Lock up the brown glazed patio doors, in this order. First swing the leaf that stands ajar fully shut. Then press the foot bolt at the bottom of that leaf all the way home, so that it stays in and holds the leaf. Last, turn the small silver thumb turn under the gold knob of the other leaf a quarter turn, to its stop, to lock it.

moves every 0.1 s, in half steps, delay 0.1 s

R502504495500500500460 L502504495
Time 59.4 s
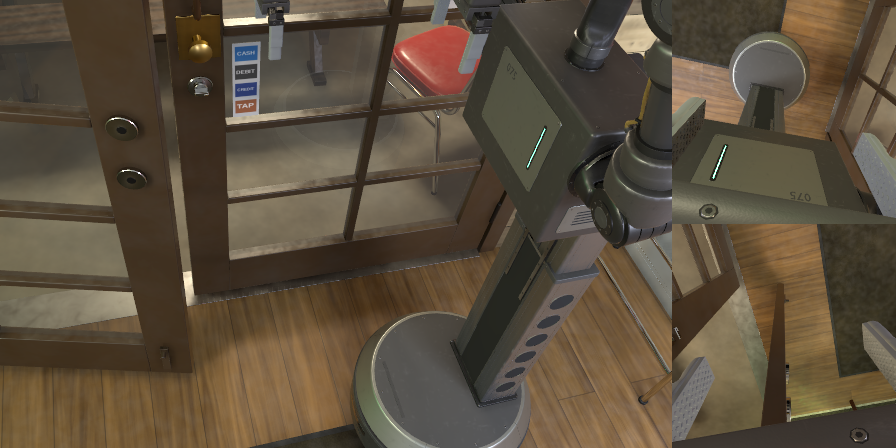C552 R488684501501600499527499404110e540616530 L559653463498600499474500597110e614596404

R487508479494494504460
R470520454488484508460
R453532424479474513460
R442538400470468518460
R436538382462468521460
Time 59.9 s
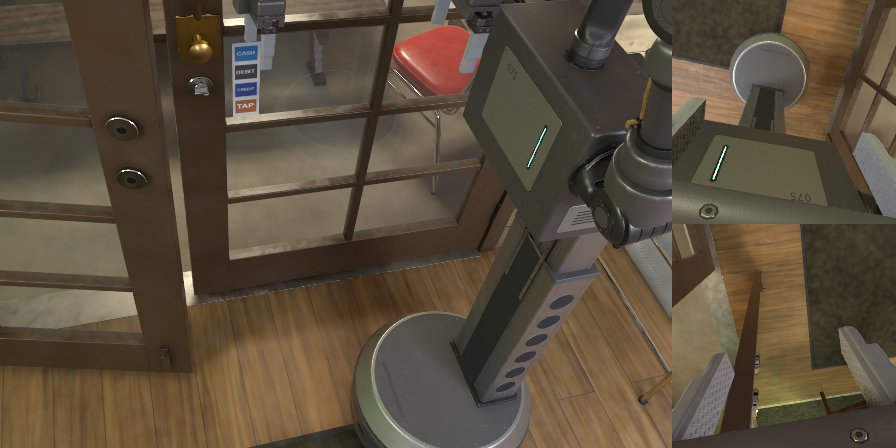C552 R482689491496599489539491408071e536619531 L559652463498600499474501597110e614596404

R436532378456470520460
R439526372451472522460
R441520371446476522465
R441516371443480521500
R439514377442486518500
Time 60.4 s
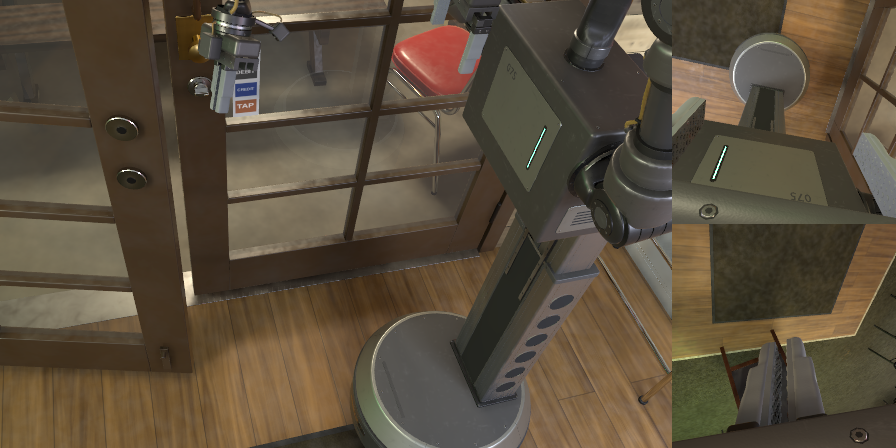C552 R468696460487585450563468429000e523635534 L558652463498600499474501597110e614596404

R435514386439490519500
R432516398437494518500
R428522411437500518500
R427530424437506518500
R425542436437510518500
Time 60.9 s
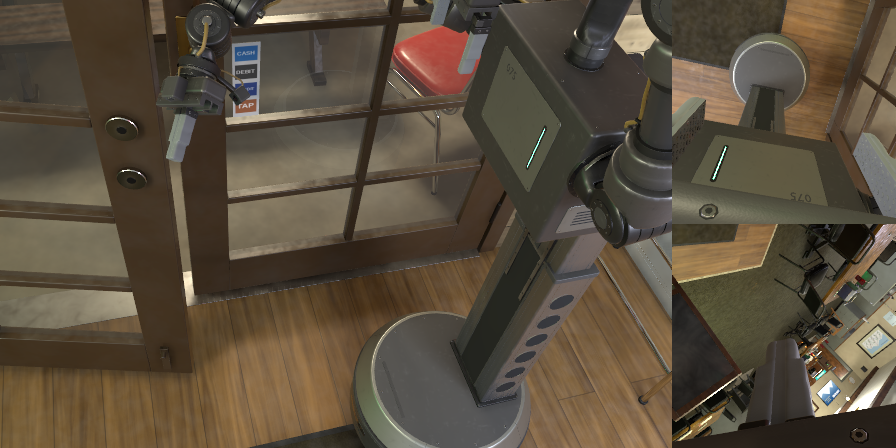C552 R453700434481547414573448456000e511662534 L558652463498600499474501597110e614596404

R429552449438516521500e486660531
R432556461442522522500e498658519
R440554471446528524500
R446544483449534521500
R452528494452538520500
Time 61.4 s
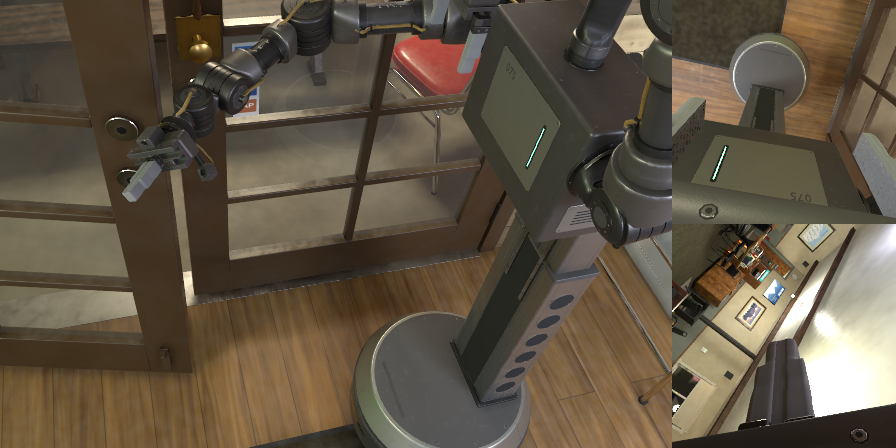C552 R437711424462498407577443470000e508698527 L558652463498600499474501597110e614596404

R457512509454542515500
R457500523454546510500
R456492540456550505500
R456492550457552498500
R456494564459550493500
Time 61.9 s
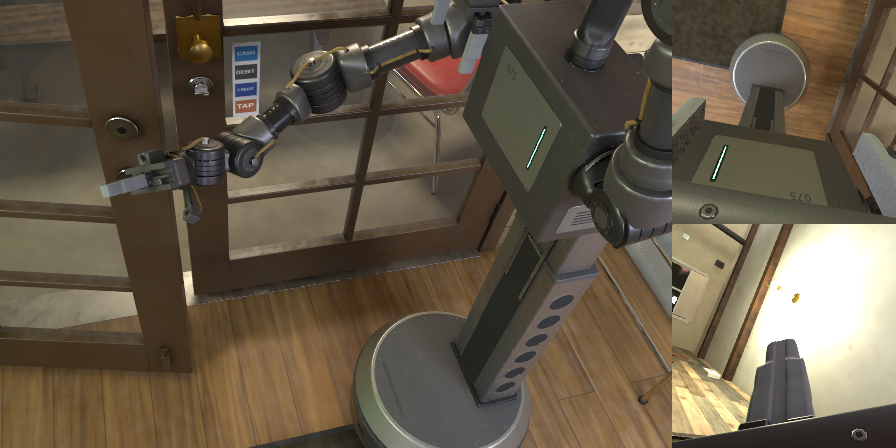C552 R426711430434463435570438465000e516722512 L558652463498600499474501597110e614596404

R460500570459550488500
R463508578461548485500e512524497
R468518578461548480500
R472530582460546476500
R478542580460544471500
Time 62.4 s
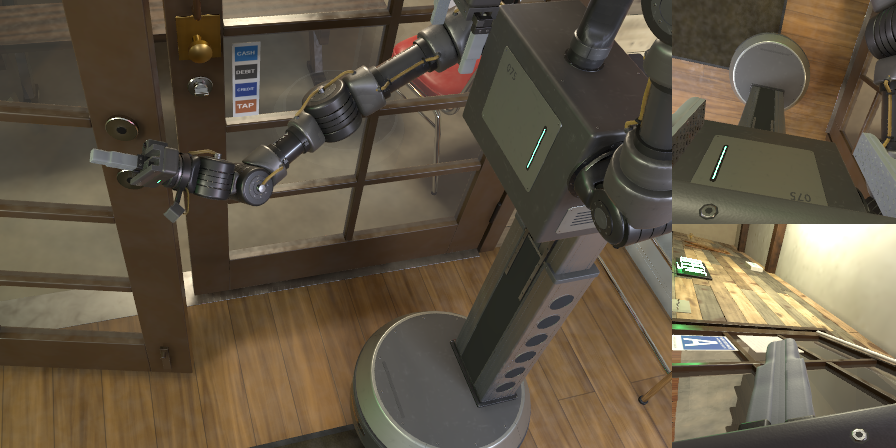C552 R417712449411459481545418465000e523729499 L558652463498600499474501597110e614596405

R485552579461542470500
R494562574460538467500
R500570564462536468500
R507572553464532469500e493516530
R511566540469528471500
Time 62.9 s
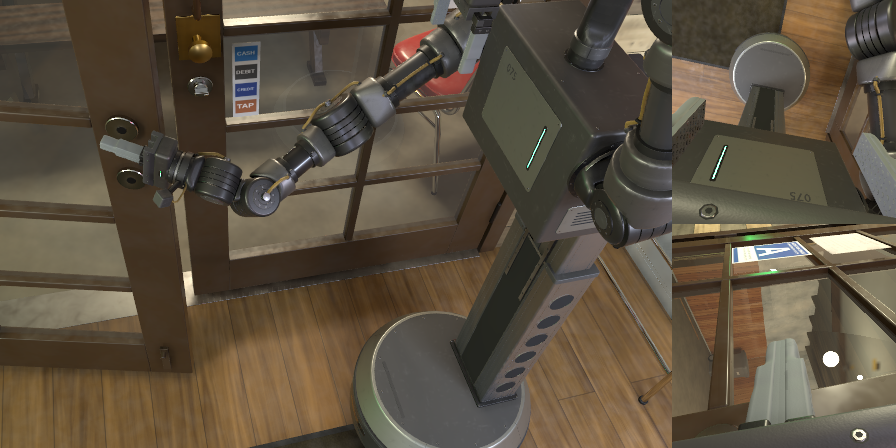C552 R416724468403482519515403483000e528730490 L558652463498600499474501597110e614596405

R510560531474522475500
R506544516481514483500
hold
hold
hold
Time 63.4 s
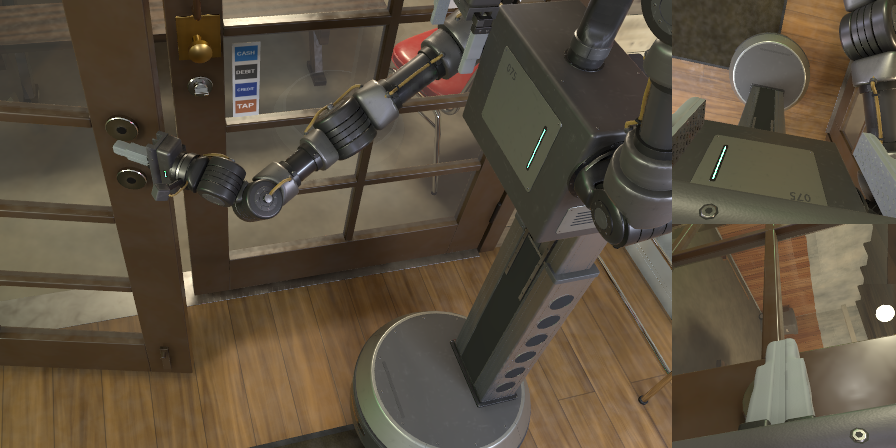C552 R419735476406504535497400501000e530729487 L558652463498600499474501597110e614596405

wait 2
R493508490
R492510488
hold
R493508490
hold
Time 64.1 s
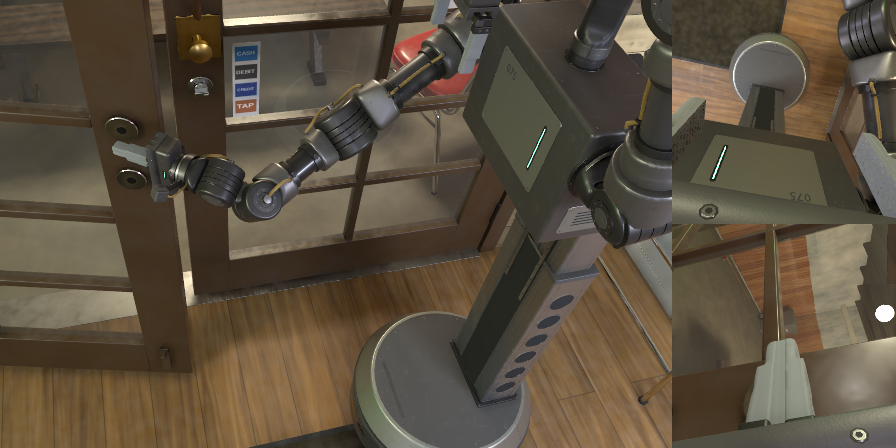C552 R419735475406503535497400501000e530728486 L558652463498600499474501597110e614596405

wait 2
R494512493 L502508495
R495518491e480532555 L502514495e490516596
R495526491e480542555 L502522495e492524597
R493532490e480550555 L503528493e493534600
R492538492e481556553 L505534493e491540599
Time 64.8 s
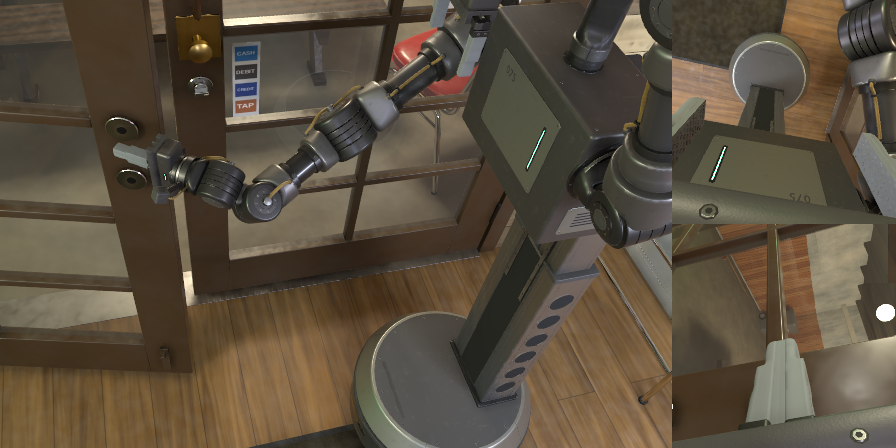C552 R419737475406504535497400501000e530730486 L558654463498600499474501597110e614597404

R494544493e481562553 L504540495e489546598
R494552493e483566554 L502548496e488550595
R494556493e484566552 L502554496e484550591
R494562493e485566548 L502558495e479552587
R495556491e484566550 L502550495e484550589
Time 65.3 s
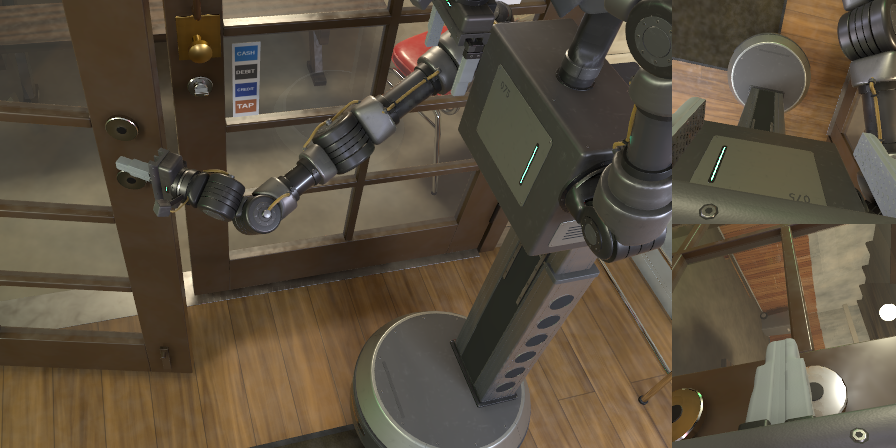C552 R419747475406503535497400501000e530740486 L558664463498600499474501597110e613607404

R495550491e482564551 L502544495e489548594
R495546491e482564551 L504542495e493546595
R494548493e483562549 L504546495e489546594
R494548493e482564551 L504544495e491548594
R494548493e482564551 L502546495e491548594
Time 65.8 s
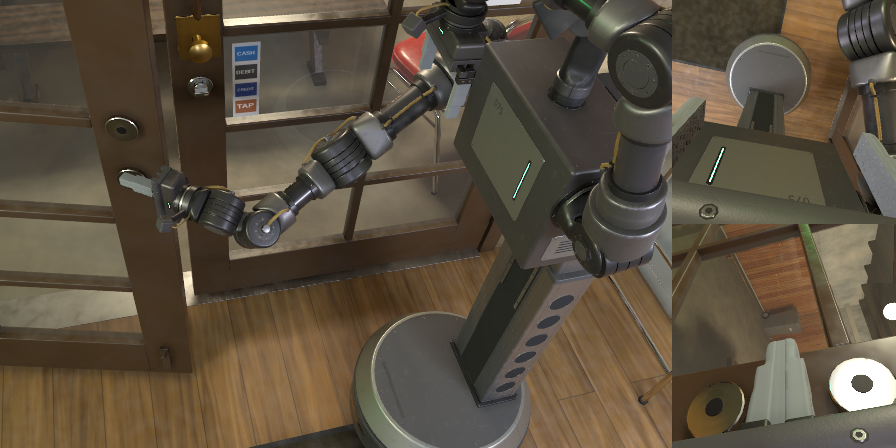C552 R419758475406503535497400501000e530750486 L558675463498600499474501597110e612618404

R494548493e482564551 L502544495e494548593
R494548493e483564549 L502546495e492548593
R496550494e483564547 L504546495e490548592
R496550494e483562547 L504546495e488548591
R494546493e483562547 L502542496e492546593
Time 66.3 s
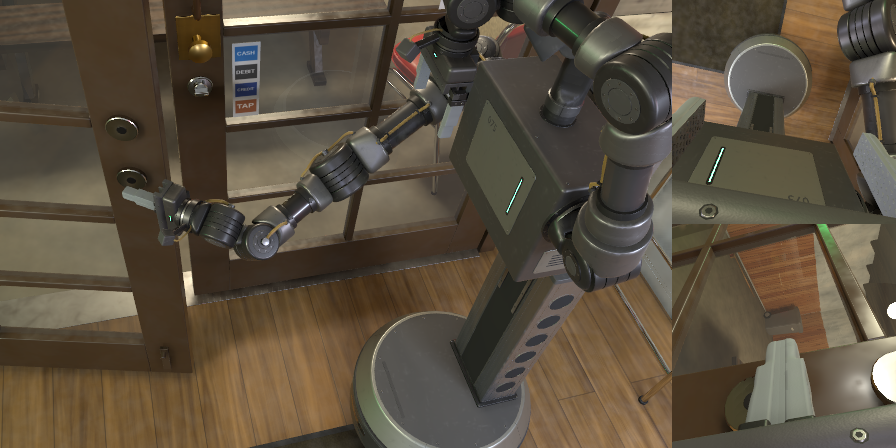C552 R419768475406504535497400501000e530761486 L558686463498600499474501597110e612628404

R494544493e483560547 L502542496e494546593
R494546493e483562547 L504544495e494546592
R496550494500502500500e483564547 L504546495e492548588
R496550494e483564547 L502546495e493550591
R494552493e484566546 L502550495e492550588
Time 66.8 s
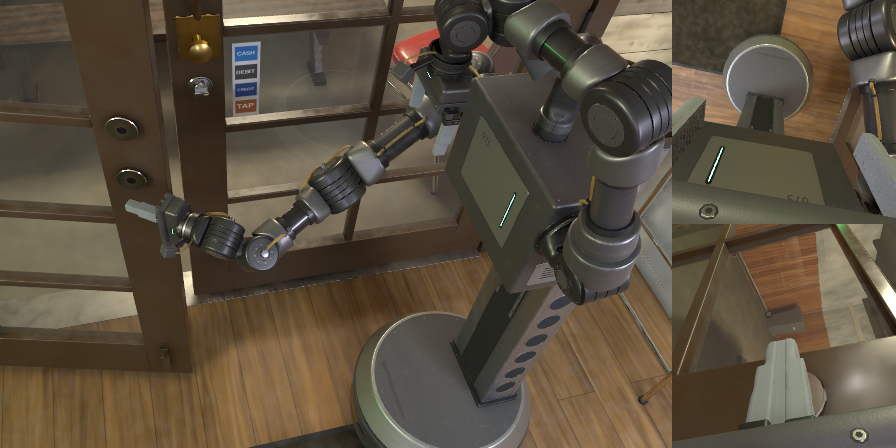C552 R419779476407503535497400501000e530771486 L558696463498600499474501597110e612639404

R494552493e486568546 L504552495e492552588
R494550493e485568548 L503548497e493550589
R496552494e486566546 L503548497e492548588
R496552494e487566544 L502550496e492548586
R497550492e487566544 L502550495e492550586
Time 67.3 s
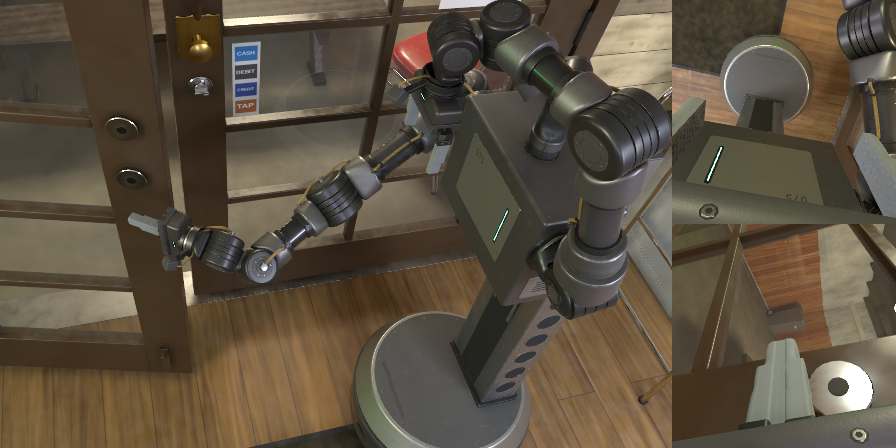C552 R419790476407503536497400501000e530783487 L558707463498600499474500597110e612650404

R495550491e487566544 L502548495e492550586
R496550494e486566546 L504548495e492550586
R496548494e486564546 L503546497e494548587
R495550496e487564544 L503548497e493548584
R496550494e488564543 L502546496e495548585
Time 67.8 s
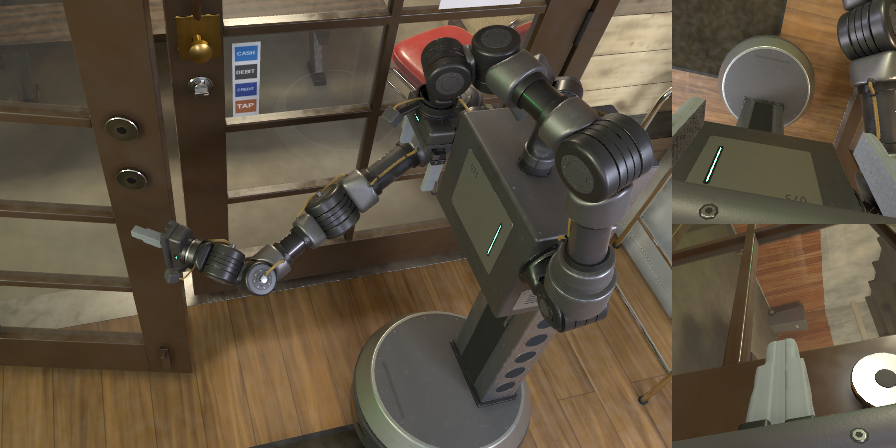C552 R419801475407503536497400501000e530794487 L558719463498600499474500597110e612661405

R496550494e488564543 L502548495e493548584
R497548492e488564543 L502548495e493548584
R496548494e486562542 L504548495e494548583
R496548494e487562540 L503546497e496548583
R495550496e487562540 L503548497e494548583
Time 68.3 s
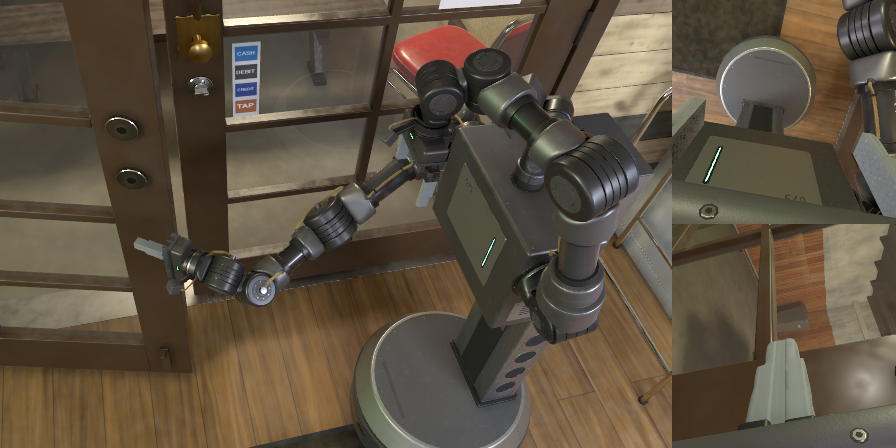C552 R419812475407503536497400501000e530805487 L558730463498600499474501597110e612672405

R496550494e488562541 L502548496e492548582
R496548494e488562541 L502548495e494548583
R496550494e489562539 L502548495e495548581
R496548494e487562538 L503546497e495548581
R496548494e487562538 L503546497e495548581
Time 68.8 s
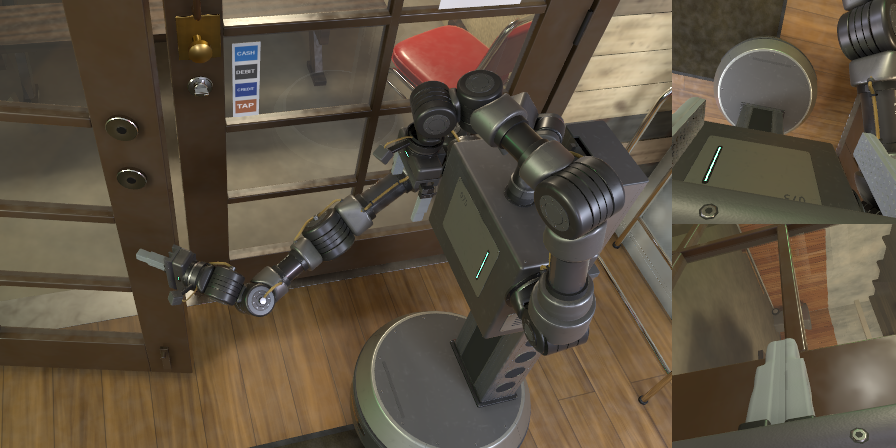C552 R419823476407503536497400501000e529816488 L558741463498600499474501597110e612683405

R496544494e487562540 L503544497e498548584
R495540496e486562542 L502538496e503548587
R495532496e486554542 L502532496e505540588
R497524497e487542540 L503524497e500530583
R498516495e490532537 L504518495e494520578
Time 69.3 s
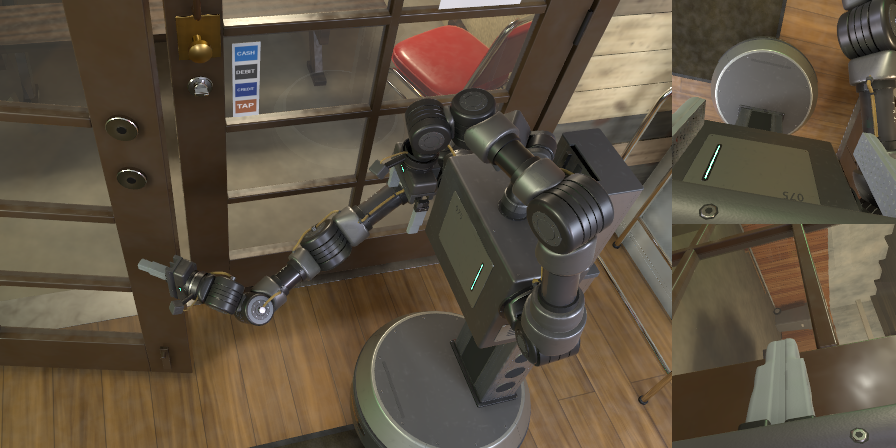C552 R419832475407504536497400501000e529827488 L558749463498600499474500597110e613693407

R498512495 Le493512576
hold
hold
hold
hold
R496510494 L503508497
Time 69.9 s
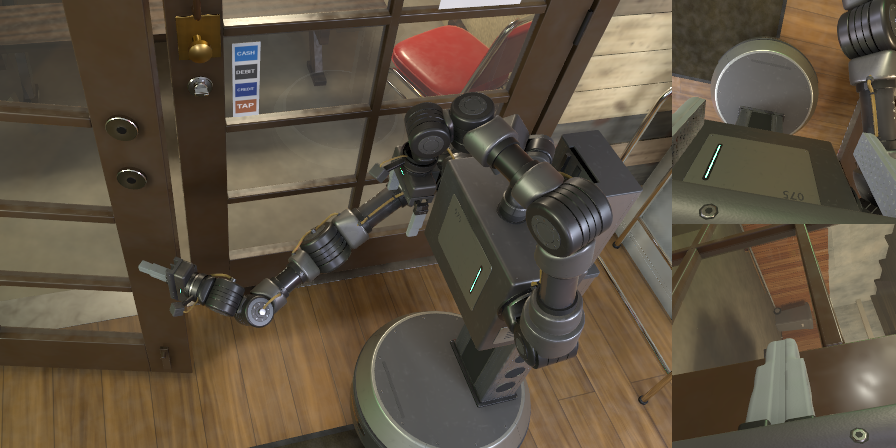C552 R419834476407503536497400501000e529829488 L558751463498600499474501597110e613695407

R496516494e490526537 L503514497e494516578
R498522495e487536538 L503522497e494524578
R497530497e489544539 L502530496e496532579
R495536496e488548536 L502536496e496536577
R495542496e488554536 L502542495e496544577
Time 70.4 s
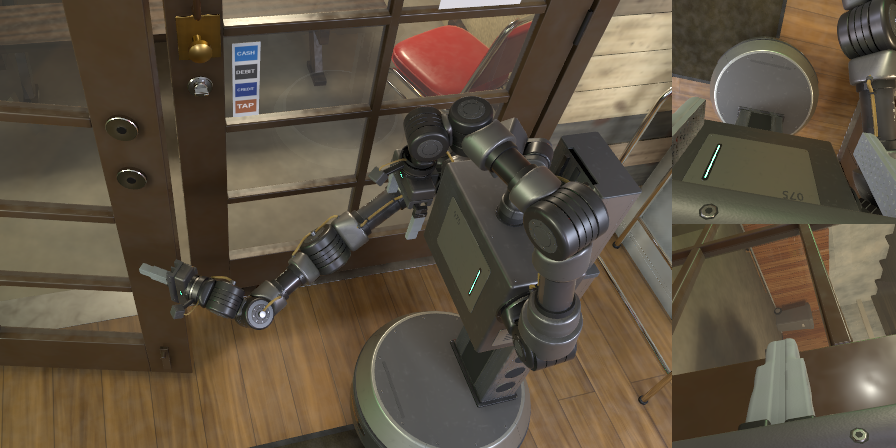C552 R419837475407503536497400501000e529832489 L558754463498600499474500597110e613698407

R498548495e488560536 L504548495e495548576
R498554495e492562534 L503554497e490550572
R497560497e493562530 L503560497e486550566
R495558496e493560532 L502558496e488550567
R498552495e490560533 L502552496e494550572
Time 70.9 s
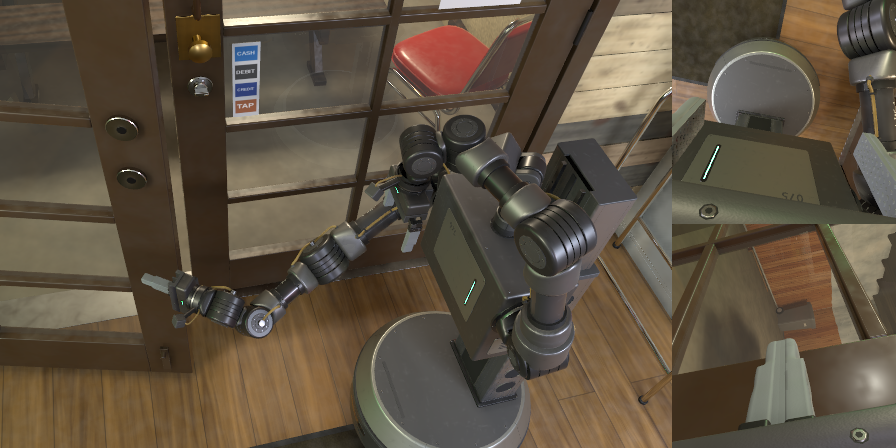C552 R419848476407503536497400501000e529842488 L558766463498600499474501597110e612709406

R498546495e489560535 L503546497e497548575
R497546497e490560533 L503544497e497548575
R497548497e490558533 L502546496e495548575
R498550495e491560531 L502550496e494548572
R498548495e490558533 L503550497e496548573
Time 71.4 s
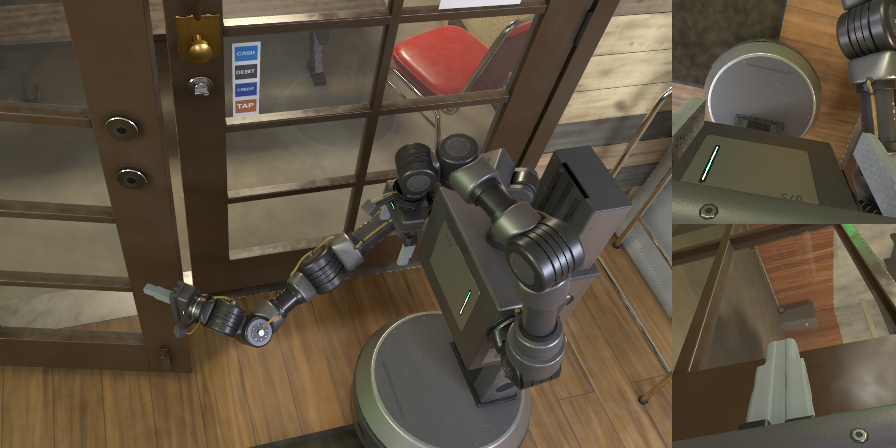C552 R419860476407503536497400501000e529853489 L558777463498600499474500597110e611720406

R497548497e491558531 L503550497e497548571
R497548497e491558531 L503548497e499548572
R497548497e491558531 L502546496e499548572
R497546497e491556531 L502544496e499546572
R497544497e492556529 L503546497e497546571
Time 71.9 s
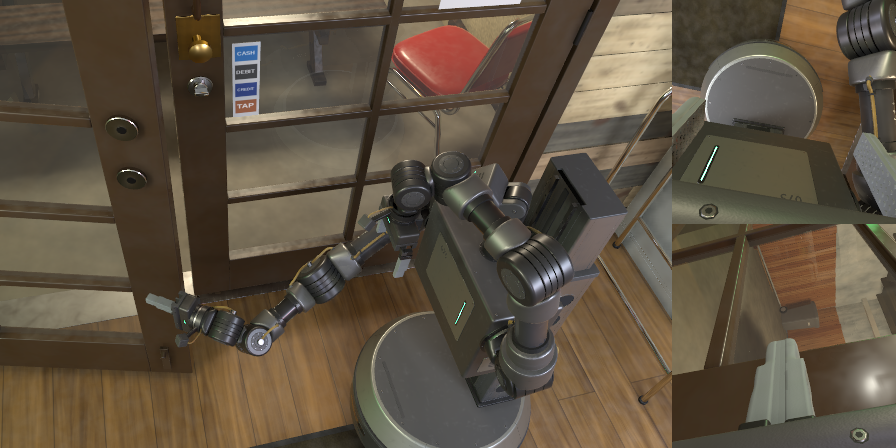C552 R419871475407504536497400501000e529865489 L558788463498600499474500597110e611731406

R497546497e492558529 L503548497e497548571
R498550495e492558527 L502552496e496548568
R497552497e492558527 L502550496e497548566
R497550497e492556527 L503548497e497548566
R497548497e492556529 L503546497e498548569
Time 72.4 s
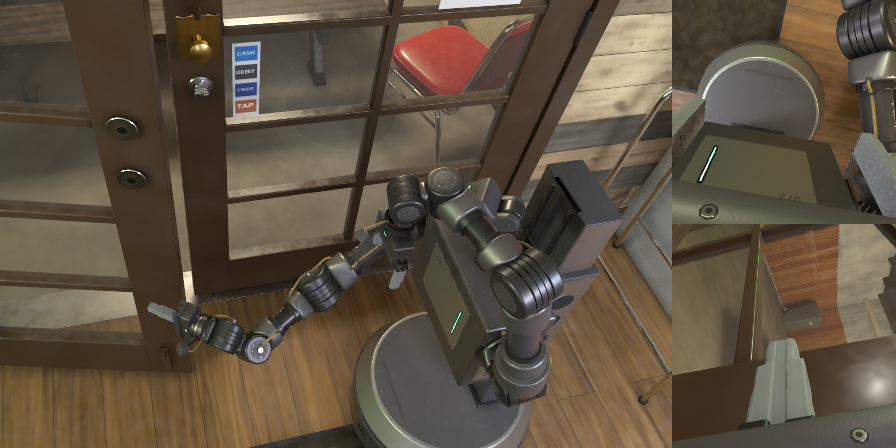C552 R419882475407504536497400501000e529876489 L558799463498600499474501597110e611742407

R497546497e492556529 L503548497e498546569
R497546497e492556527 L503548497e499548567
R497546497e492556527 L503548497e500548568
R500546496e492558527 L503546497e500548568
R499548497e493558525 L502550496e499548565
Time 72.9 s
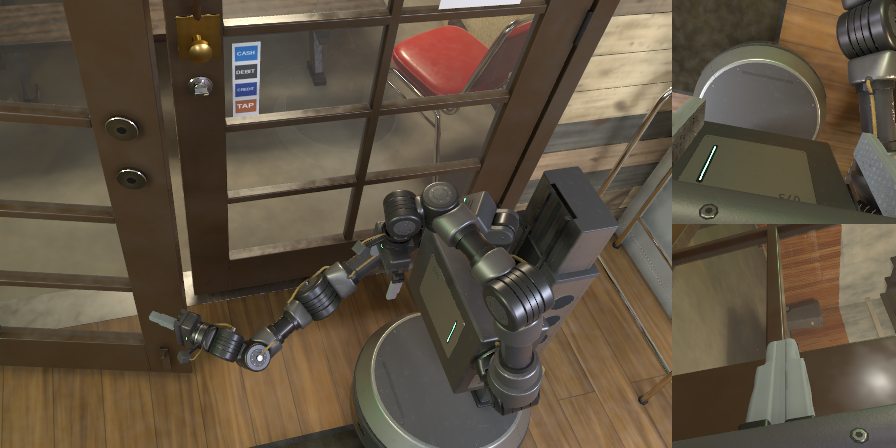C552 R419893475407504536497400501000e529887490 L558810463498600499474500597110e611753407

R497548497e493556525 L502548496e499548565
R497550497e494556524 L502550496e498548565
R499546497e493554525 L503546497e499546565
R499544497e494554524 L503546499e499546565
R499544497e494554524 L503546499e499546565
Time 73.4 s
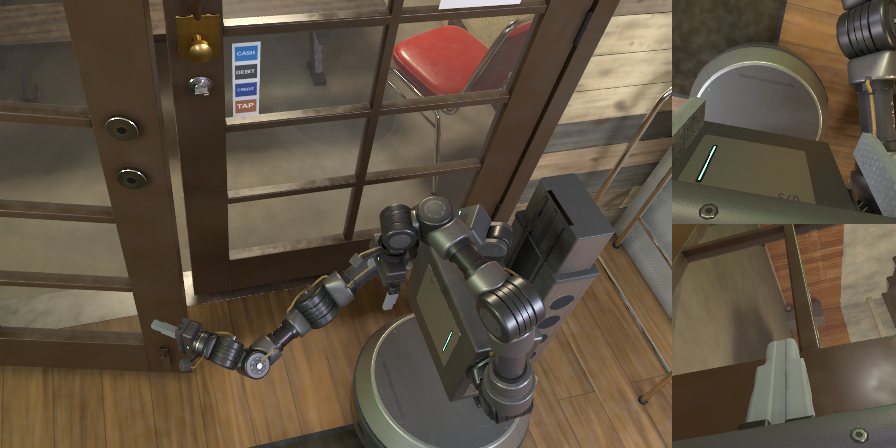C552 R419904475407504536497400501000e529898490 L558821463498600499474500597110e611764407

R498546495e495554522 L503548497e498546563
R497546497e494554524 L502548496e499546561
R497546497e492554523 L502548496e500546564
R499546497e494554524 L503548497e500548564
R499546497e495554522 L503548497e501546562
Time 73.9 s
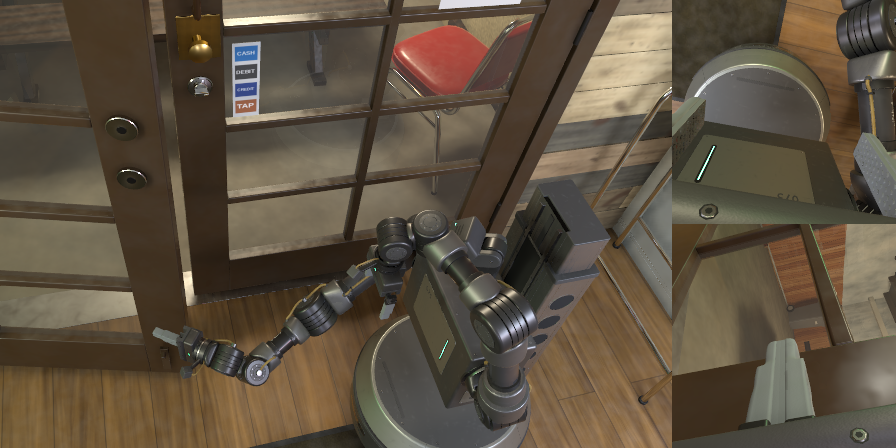C552 R419914475407504536497400501000e529909490 L558832463498600499474500597110e611774408

R499546497e496554520 L503548499e499546561
R499546497e496552520 L501548498e499546561
R499544497e496552520 L501546498e501546562
R499544497e493552521 L503544497e502544560
R499542497e493552521 L503542497e504546561
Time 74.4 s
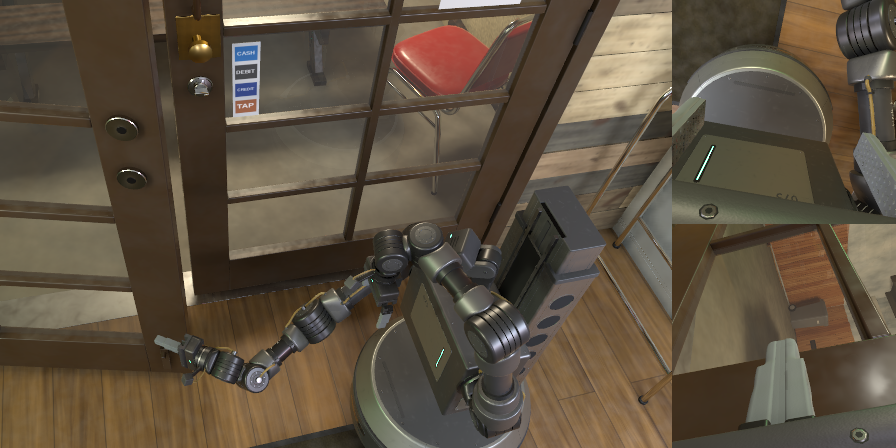C552 R419925475407504536497400501000e529919490 L558842463498600499474501597110e611785408

R497536497e493550521 L503538497e508544567
R497528497e493544521 L501532498e511540568
R499522497e493534521 L503524497e507528564
R499514497e496522520 L503516497e502516560
hold
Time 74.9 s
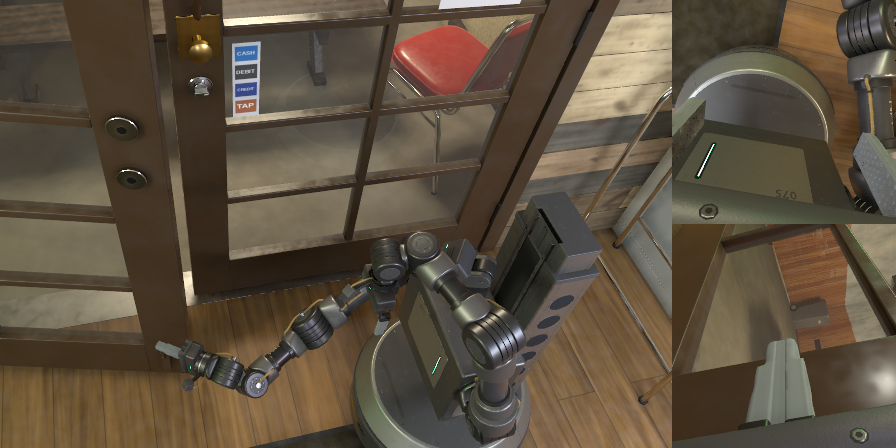C552 R419932475407504536497400501000e528929491 L558850463498600499474501597110e612794410

hold
hold
R498518519499504497500
R497532540498508495500
R498544558497512492500
R498544558497512492500
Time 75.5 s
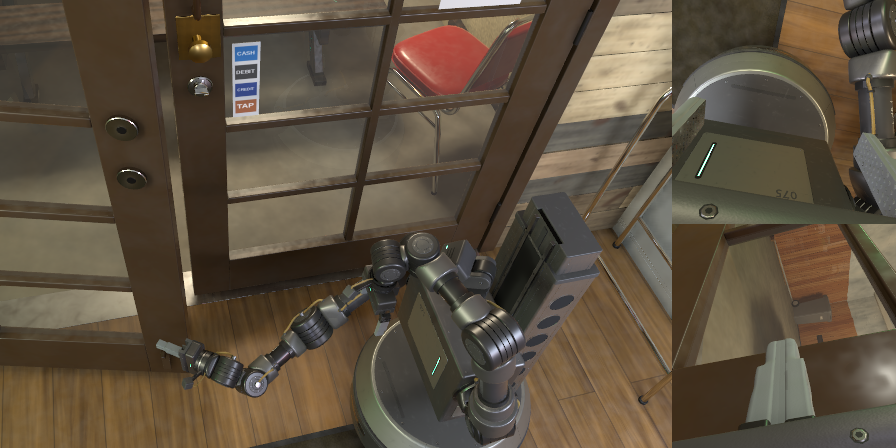C552 R419935479408505538495400502000e528930493 L558850463498600499474501597110e612795410

R499538552497510492500
R498532549497508492500
R498524543496506494500
R499520541498506495500
R498518543498504495500
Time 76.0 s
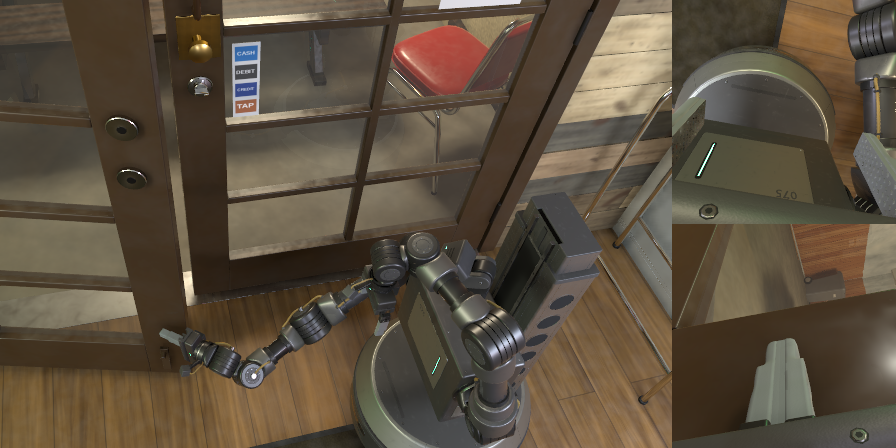C552 R418944492412513545489401506000e527934499 L558850463498600499474501597110e612795410

R498518549498502495500e492526567
R497520571496504494500
R494524587495504491500
R494524593496504489500
R493522591496502489500
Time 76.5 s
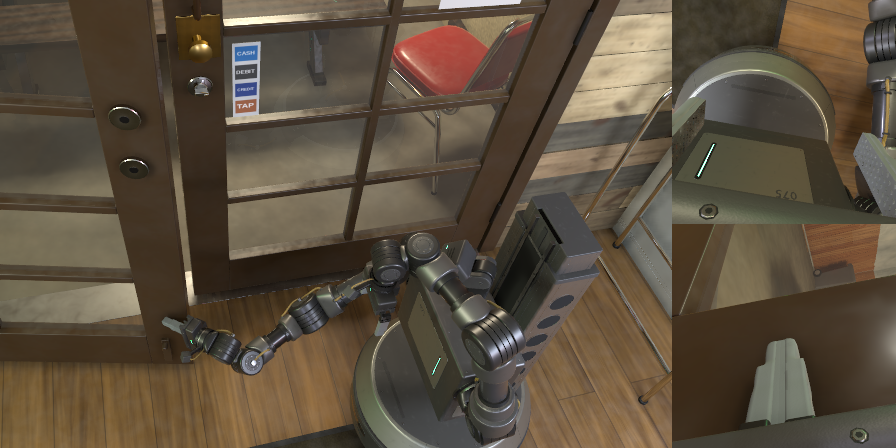C552 R418946505413517546485402508000e526939511 L558850463498600499474501597110e612795410

R491520586495502491500
R491514579495502491500
R490514577495500491500e506516575
R490514577495500491500e506514575
R489516578495500491500e509512569
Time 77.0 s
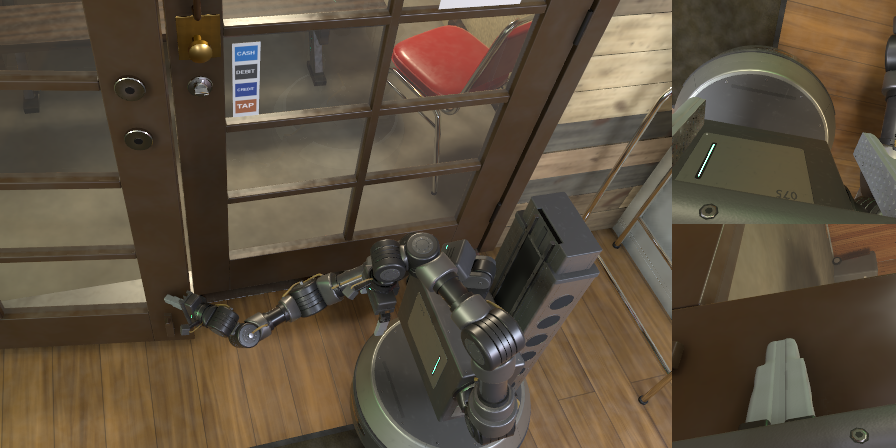C552 R415951527415526546477403513000e526943528 L558850463498600499474501597110e612795409

R488518582495502491500e510510561
R488518578495502491500
R488516571497502492500
R490514561497500492500
R490510552498500495500
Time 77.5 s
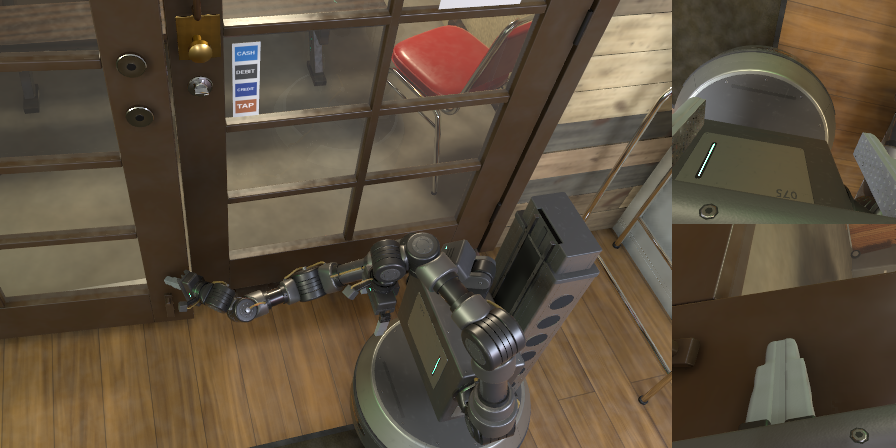C552 R412954546418533546471406516000e527944541 L558850463498600499474501597110e612795410

R491506546
R493508541498500499500
R494506534498500499500
R493504532
R495504526
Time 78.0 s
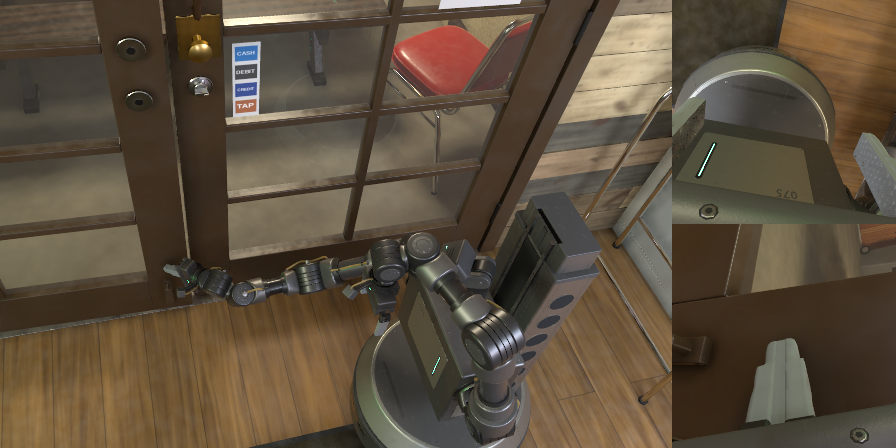C552 R410956557419536545468407518000e527944546 L558850463498600499474501597110e612795410

R497504521e503500517
R496504518
R496502518
R496502518
R497502516
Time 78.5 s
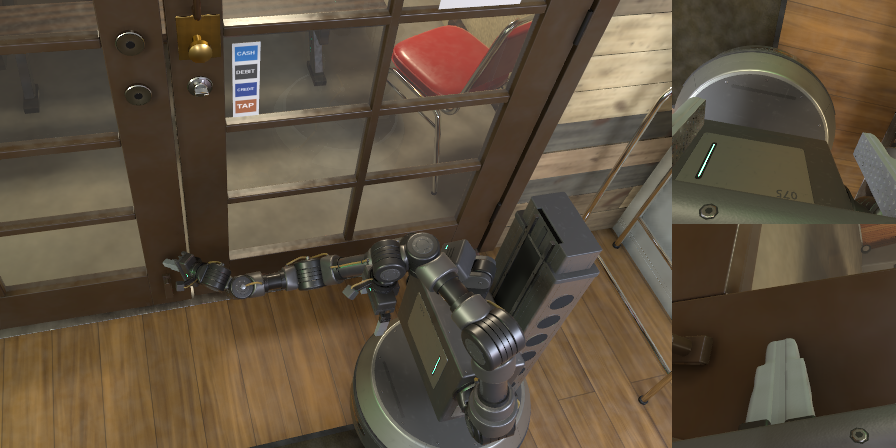C552 R408957563419536545468407518000e527943549 L558850463498600499474501597110e612795409

R498502510
hold
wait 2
R499500506
R498500510
R496500514
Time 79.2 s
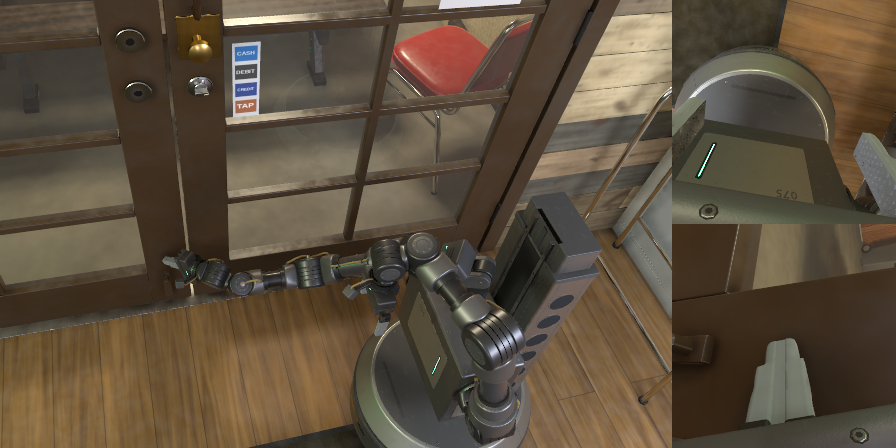C552 R408957565419537545468407518000e527943550 L558850463498600499474501597110e612795409

R495500517
R503502499500500500500
R501500498
R500500500
R500498500
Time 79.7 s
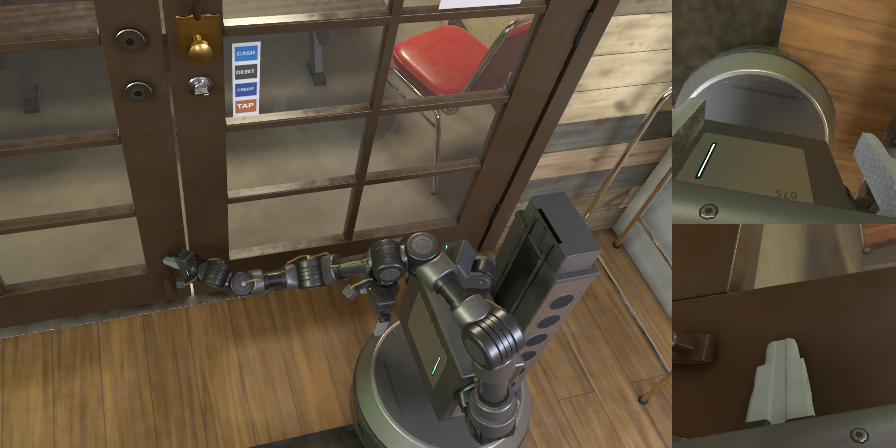C552 R408958565418537544468407518000e528943550 L558850463498600499474501597110e612795410

hold
R500498500502502501500
hold
R498496499e499504482
Re499510462
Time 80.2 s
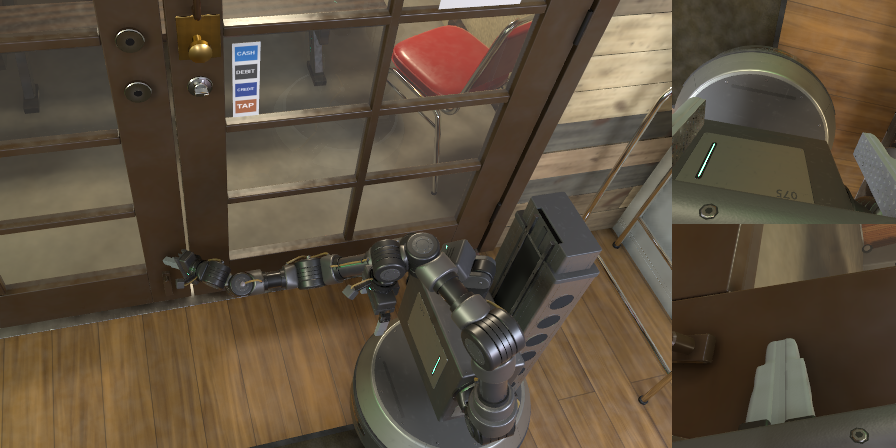C552 R408958565419537545468407518000e527943550 L558850463498600499474501597110e612795409

Re501512448
Re499510447
Re499506447
Re497502448
Re496498450
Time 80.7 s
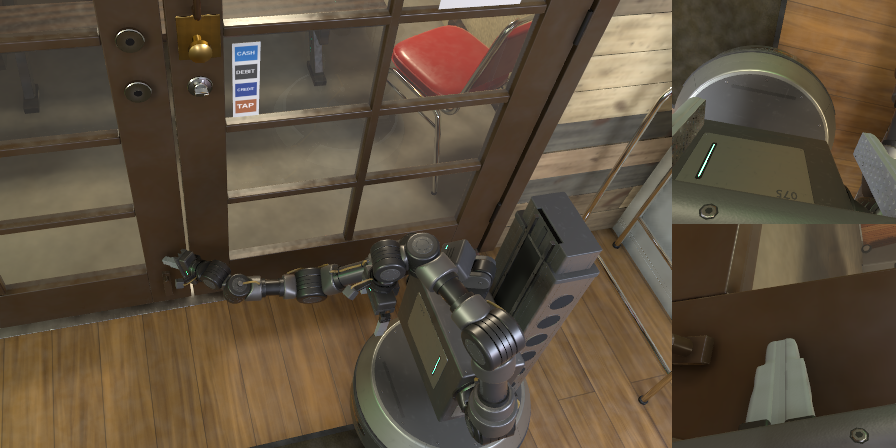C552 R408957565419537545468407518000e527945538 L558850463498600499474501597110e612795409

Re495494452
Re494488454
Re493484457
Re489482460
Re488480462
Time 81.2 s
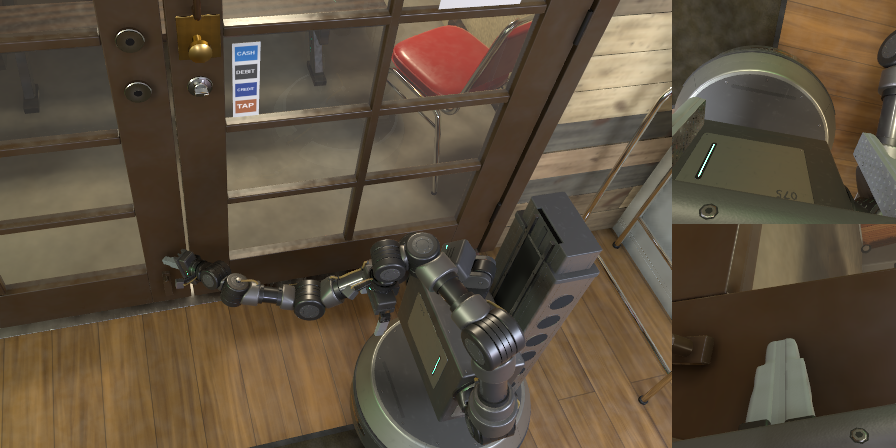C552 R408957565419537545468407518000e527943524 L558850463498600499474501597110e612794409

Re487476466
Re488472468
Re485468474
Re485466476
R499510497e488474488
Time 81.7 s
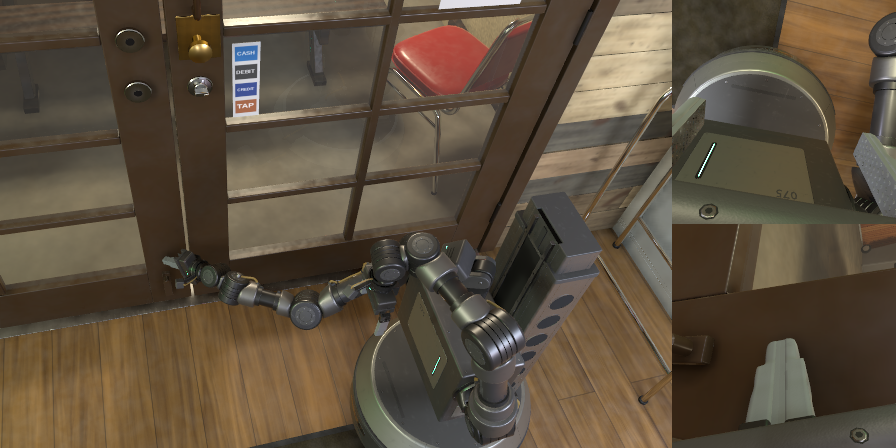C552 R408957565419537545468407518000e525937512 L558850463498600499474501597110e612795409

R498528490
R497550483
R494560478
R497562483
R500560491
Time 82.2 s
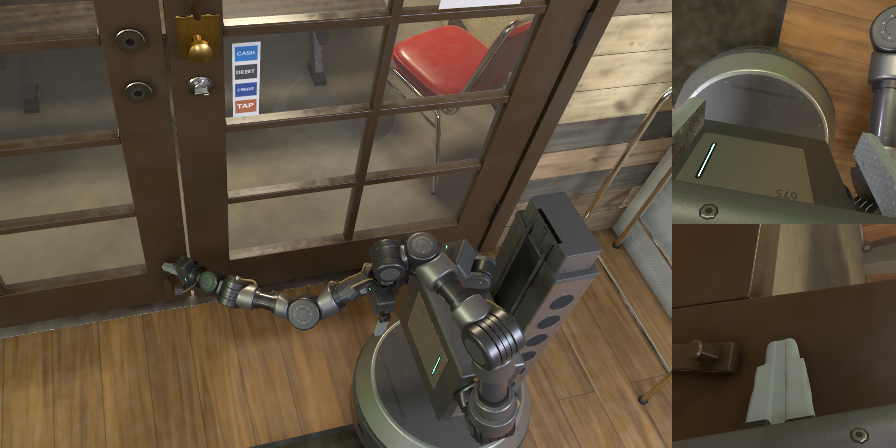C552 R407965562419536545468407518000e524935509 L558850463498600499474501597110e612795410

R501554498
R503542499
R502532501
R504528502
R503530499
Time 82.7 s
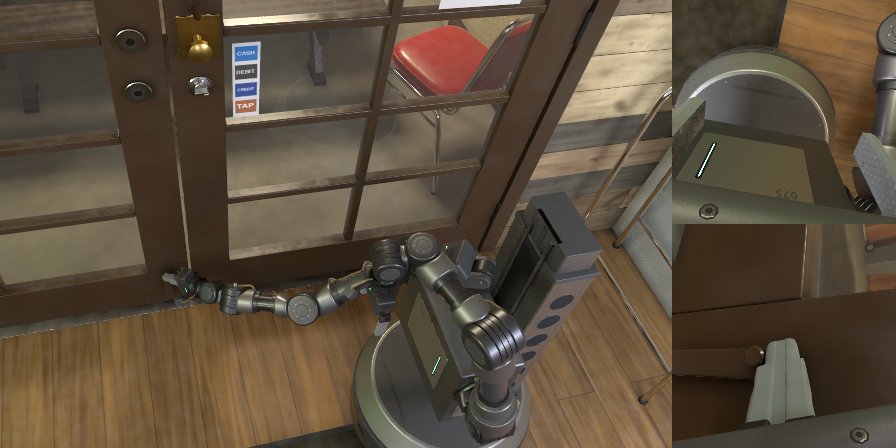C552 R406977561419536545469407518000e524937514 L558850463498600499474501597110e612795409

R503540499
R504548500
R506548501
R506544501
R506544501
